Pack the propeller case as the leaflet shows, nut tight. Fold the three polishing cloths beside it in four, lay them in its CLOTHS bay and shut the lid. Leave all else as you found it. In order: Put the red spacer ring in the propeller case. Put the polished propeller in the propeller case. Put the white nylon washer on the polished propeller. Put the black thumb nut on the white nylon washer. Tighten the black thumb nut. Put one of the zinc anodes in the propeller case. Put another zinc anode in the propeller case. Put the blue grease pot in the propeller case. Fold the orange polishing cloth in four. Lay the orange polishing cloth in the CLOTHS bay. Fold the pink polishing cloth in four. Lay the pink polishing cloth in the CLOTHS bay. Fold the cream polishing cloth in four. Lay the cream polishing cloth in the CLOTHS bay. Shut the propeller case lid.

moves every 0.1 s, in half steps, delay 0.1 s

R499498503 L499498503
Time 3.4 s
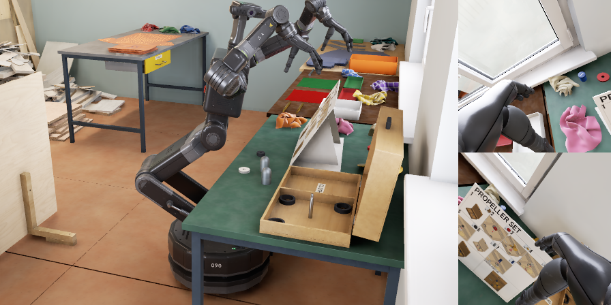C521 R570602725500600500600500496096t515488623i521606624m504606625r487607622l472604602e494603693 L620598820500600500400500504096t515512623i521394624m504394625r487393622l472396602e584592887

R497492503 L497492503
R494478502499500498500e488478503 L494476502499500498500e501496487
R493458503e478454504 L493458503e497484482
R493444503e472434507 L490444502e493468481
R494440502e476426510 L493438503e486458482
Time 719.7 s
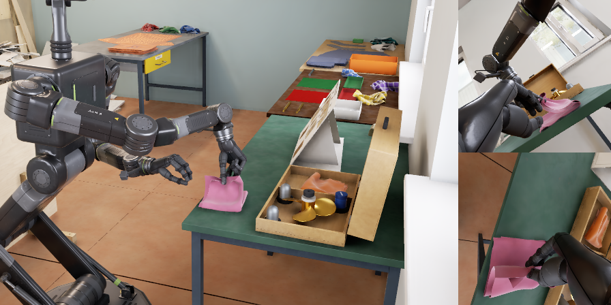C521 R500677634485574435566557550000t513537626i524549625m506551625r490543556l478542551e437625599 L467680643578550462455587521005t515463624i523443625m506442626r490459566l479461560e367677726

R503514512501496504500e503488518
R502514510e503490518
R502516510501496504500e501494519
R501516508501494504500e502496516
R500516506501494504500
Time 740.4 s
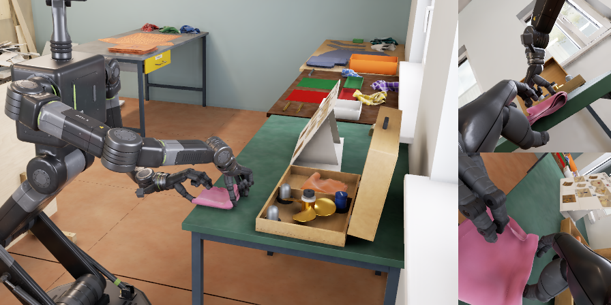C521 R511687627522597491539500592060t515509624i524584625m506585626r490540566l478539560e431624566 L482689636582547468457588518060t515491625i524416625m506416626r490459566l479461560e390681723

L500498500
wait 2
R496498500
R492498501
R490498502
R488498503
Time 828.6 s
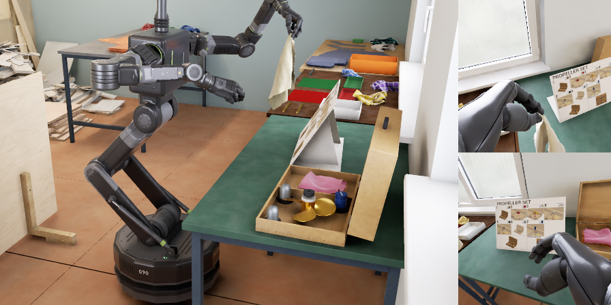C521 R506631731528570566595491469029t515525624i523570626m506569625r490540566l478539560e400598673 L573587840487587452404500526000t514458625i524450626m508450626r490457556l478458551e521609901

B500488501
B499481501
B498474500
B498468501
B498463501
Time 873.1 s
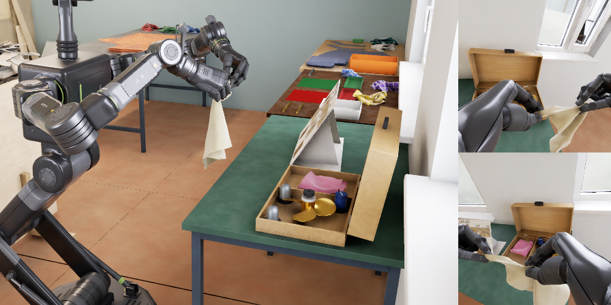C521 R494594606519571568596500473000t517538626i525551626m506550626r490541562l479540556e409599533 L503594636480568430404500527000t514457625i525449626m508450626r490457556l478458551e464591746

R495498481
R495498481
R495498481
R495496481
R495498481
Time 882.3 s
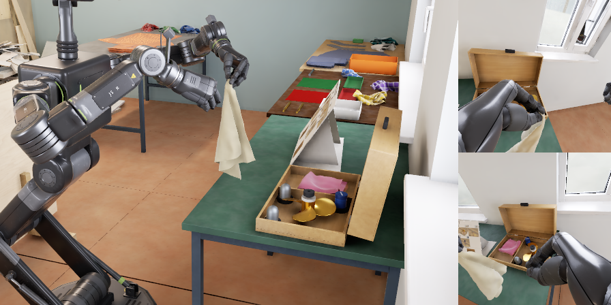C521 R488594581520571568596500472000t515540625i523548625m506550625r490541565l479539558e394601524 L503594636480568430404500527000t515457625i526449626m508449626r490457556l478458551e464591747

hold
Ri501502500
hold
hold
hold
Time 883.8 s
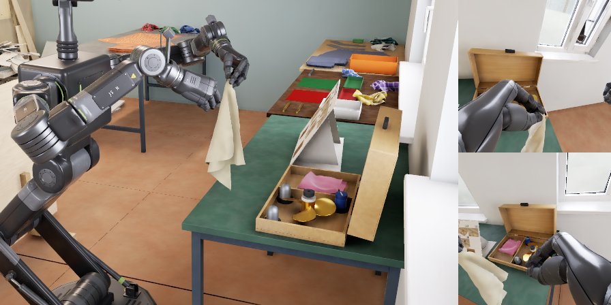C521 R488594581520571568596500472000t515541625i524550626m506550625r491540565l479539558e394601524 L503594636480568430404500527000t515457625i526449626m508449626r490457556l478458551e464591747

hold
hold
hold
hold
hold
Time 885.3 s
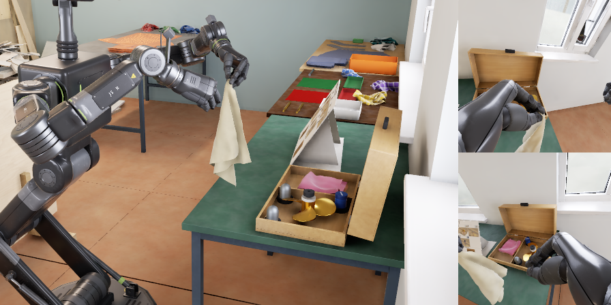C521 R488594581520571568596500472000t515541625i524550626m506550625r491540565l479539558e394601524 L503594636480568430404500527000t515457625i526449626m508449626r490457556l478458551e464591747

hold
Rt500503499i500501500
Rl500500501
hold
hold
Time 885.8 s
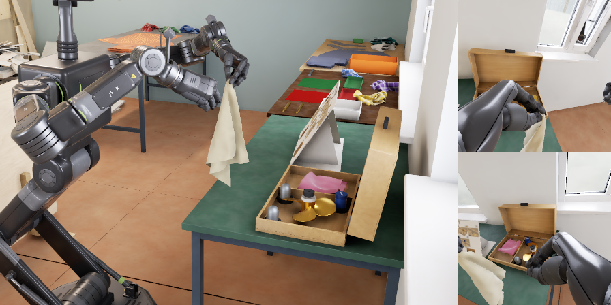C521 R488594581520571568596500472000t514540625i523548625m506550625r490540565l479539559e394601524 L503594636480568430404500527000t515457625i526449626m508449626r490457556l478458551e464591747

hold
hold
Rt500504499
hold
hold
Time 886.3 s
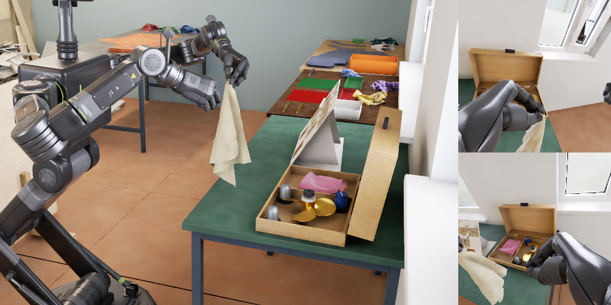C521 R488594581520571568596500472000t514540625i523548625m506550625r490541566l479539559e394601524 L503594636480568430404500527000t515457625i526449626m508449626r490457556l478458551e464591747

hold
hold
hold
hold
hold
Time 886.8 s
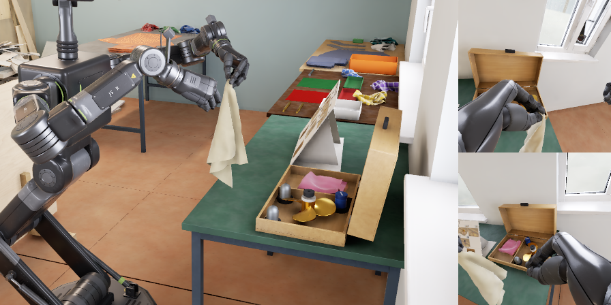C521 R488594581520571568596500472000t514540625i523548625m506550625r490541566l479539559e394601524 L503594636480568430404500527000t515457625i526449626m508449626r490457556l478458551e464591747

hold
hold
hold
hold
hold
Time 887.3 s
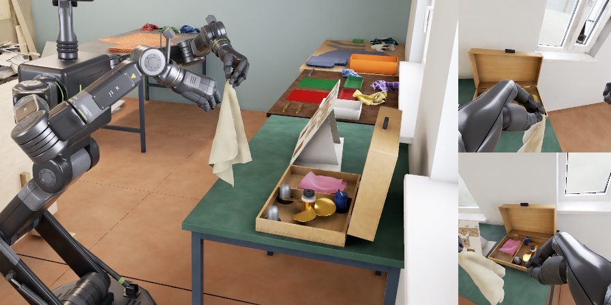C521 R488594581520571568596500472000t514540625i523548625m506550625r490541566l479539559e394601524 L503594636480568430404500527000t515457625i526449626m508449626r490457556l478458551e464591747

hold
hold
hold
hold
hold
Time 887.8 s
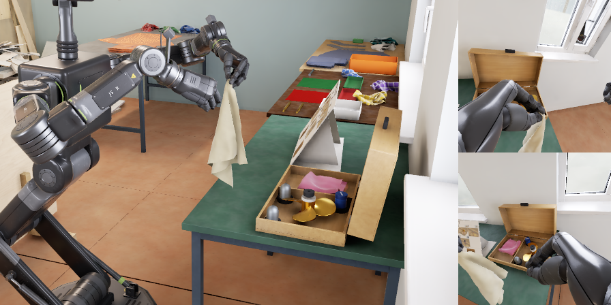C521 R488594581520571568596500472000t514540625i523548625m506550625r490541566l479539559e394601524 L503594636480568430404500527000t515457625i526449626m508449626r490457556l478458551e464591747

hold
hold
hold
hold
Rt501504499
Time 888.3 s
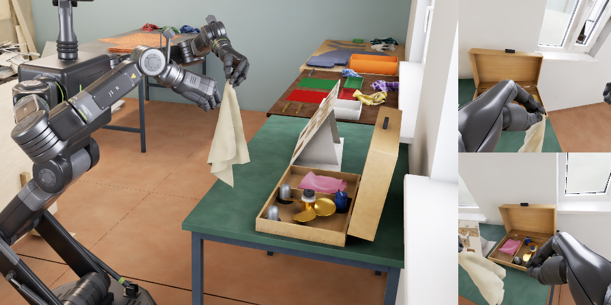C521 R488594581520571568596500472000t514540625i523548625m506550625r490541566l479539559e394601524 L503594636480568430404500527000t515457625i526449626m508449626r490457556l478458551e464591747

hold
hold
hold
Rt500504499
hold
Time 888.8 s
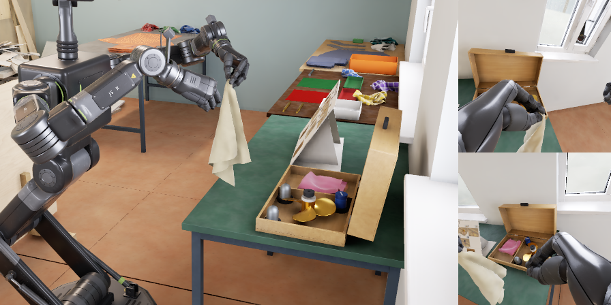C521 R488594581520571568596500472000t514540625i523548625m506550625r490541566l479539559e394601524 L503594636480568430404500527000t515457625i526449626m508449626r490457556l478458551e464591747

hold
hold
hold
hold
hold
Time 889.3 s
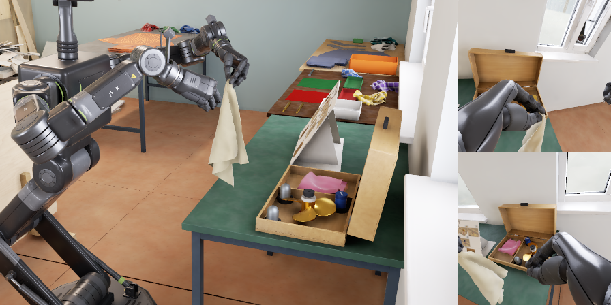C521 R488594581520571568596500472000t514540625i523548625m506550625r490541566l479539559e394601524 L503594636480568430404500527000t515457625i526449626m508449626r490457556l478458551e464591747

hold
Rt501504499
hold
hold
Rt500504499
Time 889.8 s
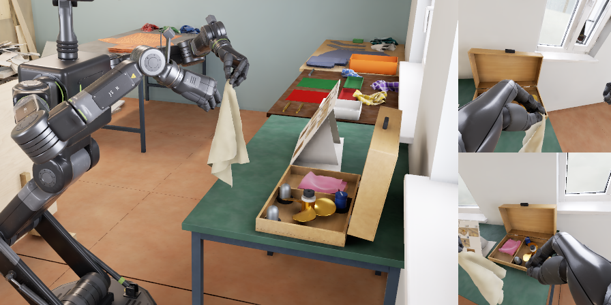C521 R488594581520571568596500472000t514540625i523548625m506550625r490541566l479539559e394601524 L503594636480568430404500527000t515457625i526449626m508449626r490457556l478458551e464591747

hold
hold
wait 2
Rt501504499
hold
hold
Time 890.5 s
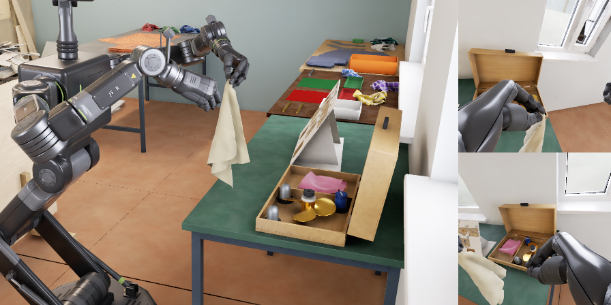C521 R488594581520571568596500472000t514541625i523548625m506550625r490541566l479539559e394601524 L503594636480568430404500527000t515457625i526449626m508449626r490457556l478458551e464591747

hold
hold
hold
Rt500504499
hold
hold
Rt501504499
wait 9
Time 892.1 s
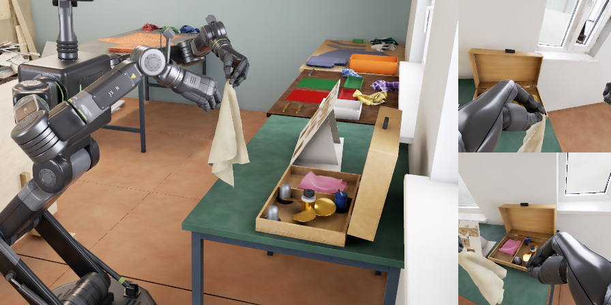C521 R488594581520571568596500472000t514541625i523549625m506550625r490541566l479539559e394601524 L503594636480568430404500527000t515457625i526449626m508449626r490457556l478458551e464591747

hold
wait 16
R497498503500502500500t501503499i501503501m500501500 L498498501
R496500506502504499500t500496499i502510502m500507500 L499496498500496500500
R496502506503506497500t500488500i501516501m500515500 L498496494503492501500
R495504509503510497500t500483500i500518500m500517500 L497496493504488500500
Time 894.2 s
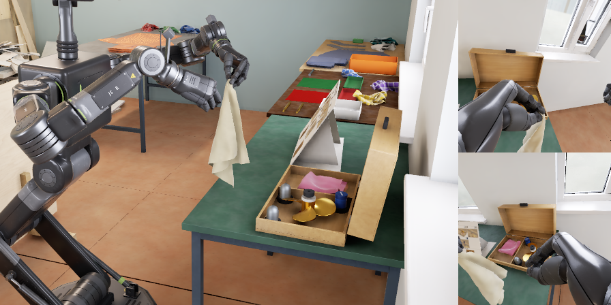C521 R488594582521570568596500471000t515540625i524553626m506554625r490541566l479539559e393601524 L503594636481568429403500526000t515457625i526449626m508449626r490457556l478458551e464591746

R493506509504512494500 L498496490505486502500
R494506511506512493500i499508499 L500494489505484502500
R494506511506512493500 L500494489505484502500
R494506511505512496500 L498494490504484500500
R494506511505512496500 L499496492504484500500
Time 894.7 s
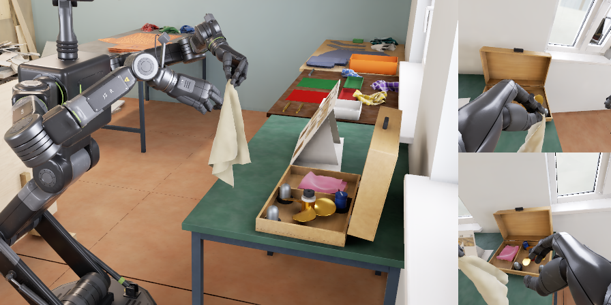C521 R487596583530566568592497462030t515525625i524569626m506569625r490541566l479539559e390603523 L503594633488571430401498515000t515457625i526449626m508450626r490457556l478458551e465587742

R494506511506514493500 L501496491505484502500
R494506511506514493500 L501494491505484502500
R492508512506512493500 L500494489505484502500
R494506513504512494500 L500494489504484500500
R494506513504512494500 L500496489504484500500
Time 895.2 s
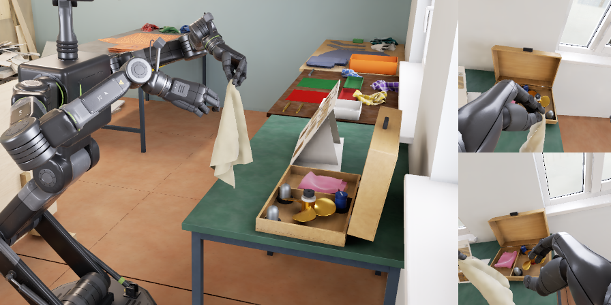C521 R486598586542561567587494451030t515524625i523570626m506569625r490541566l479539559e388605522 L504593630497574433400495499000t515457625i526450626m508450626r490457556l478458551e467583737

R494506513505512496500 L498496490504484500500
R492508512507512495500 L498496490505484502500e502474473
R494506511506512493500 L499492492505484502500
R494506511506512493500 L498494490505484502500
R494508513504514494500 L500496489504484500500
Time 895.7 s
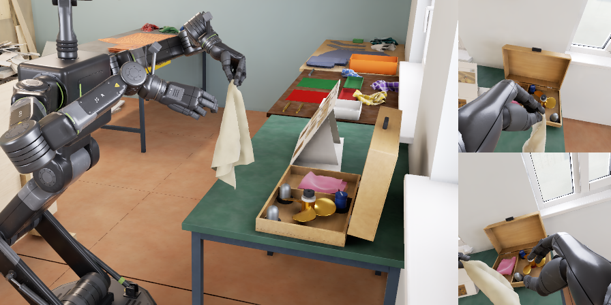C521 R486600588552555565581493441030t515524625i523570626m506569625r490541566l479539559e387606522 L505592627505577436401494485000t516457625i526450626m508450626r490457556l478458551e468578731

R494506513504514494500 L500496489504484500500
R494506513504512494500 L501494491505484502500
R494506513507512495500 L499494492505484502500
R493506514506512493500 L498494490505486502500
R494506513506512493500 L498496490504486500500
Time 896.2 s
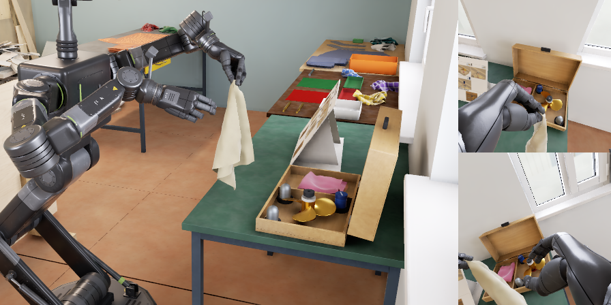C521 R485602591561550562574492433030t515524625i523570626m506569625r490541566l479539559e389609523 L506592625512579440404494473000t516457625i526450626m508450626r490457556l478458551e468574723

R494506513504512494500 L501496491504484500500
R494506513505514496500e518508508 L500496489504484500500
R494508513505514496500e518508508 L500494489505484502500
R494506513506512493500e516510509 L500494489505484502500
R494506513506512493500 L501494491505484502500
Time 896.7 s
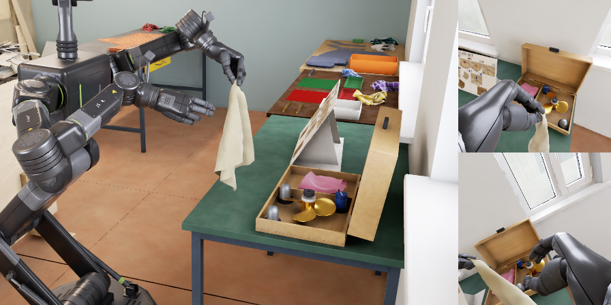C521 R484604593571544556565492424030t515524625i523570626m506569625r490541566l479539559e392612525 L506591622519582446409494459000t516457625i526450626m508450626r490457556l478458551e468570715

R494506513506512493500 L501496491505484502500
R495506515504512494500 L501494491505484502500
R495508515504512494500 L500496489504484500500
R495506515504514494500 L500496489504484500500
R494506513506514493500 L500496489504484500500
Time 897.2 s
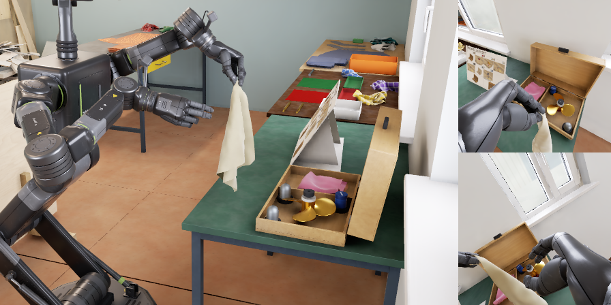C521 R483606596578537550556492417030t515524625i523570626m506569625r490541566l479539559e397616527 L507591619525585453416495447000t516457625i526450626m508450626r490457556l478458551e467567705

R494506513507512495500 L501494491503486503500
R495508515507512495500 L501494491503486503500
R495506515504512494500 L501494491505484502500
R495506515504512494500 L500494489504484500500e486486460
R494506513504512494500 L500496489504484500500
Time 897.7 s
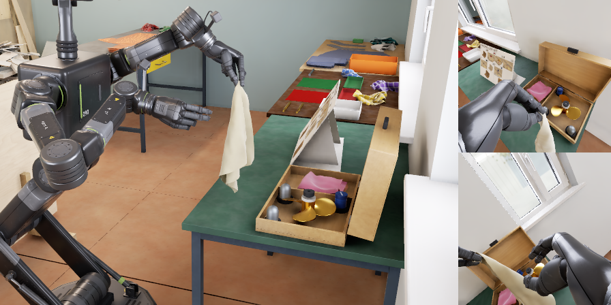C521 R483607598585531543546494412030t515524625i523570626m506569625r490541566l479539559e403621532 L508590616529587460424495436000t516457625i526450626m508450626r490457556l478458551e465565696

R494506513506514493500 L501494491504484500500
R495506515506514493500 L501496491505484502500
R496508517504512494500 L501494491505484502500
R495506515504512494500e523526530 L501496491504484500500
R494506513506512493500e520534533 L500494489504484500500
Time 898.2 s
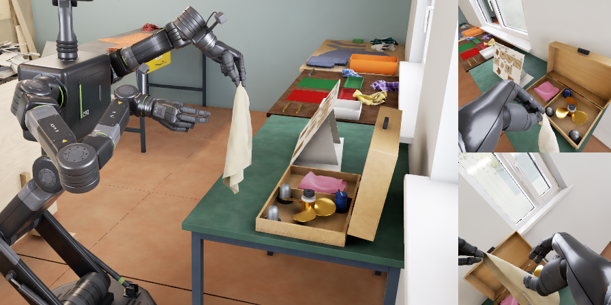C521 R482609600590525535537496407030t515524625i523570626m506569625r490541566l479539559e410625538 L508590613532589467432497427000t516457625i526449626m508451626r490457556l478458551e462563686

R494506513507512495500e520534535 L500494489504486500500
R497506514505512496500e520530533 L499496492504486500500
R496504512505512496500e517528532 L500496494503488501500
R497504510502508495500e510526526 L500496496503490501500
R497502508501506497500e505522517 L499496498
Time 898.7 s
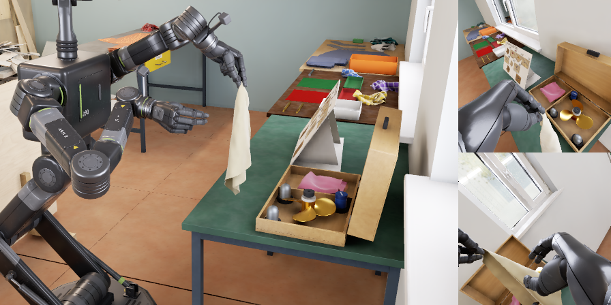C521 R482611603594519526527499404030t515524625i523570626m506569625r490541566l479539559e415633546 L509589610535590475442500419000t516457625i526449626m508451626r490457556l478458551e458563676

Re502512510 L498496501502496499500
hold
L499500503
hold
R499498503
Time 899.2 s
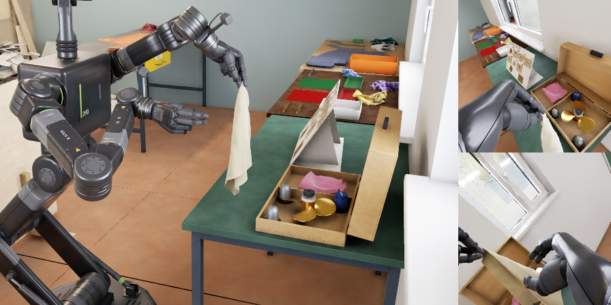C521 R481611603595518524524500403030t515524625i523570626m506569625r490541566l479539559e415636548 L509589610535591477445500417000t516457625i526449626m508451626r490457556l478458551e457563674

hold
hold
L498496505
hold
hold
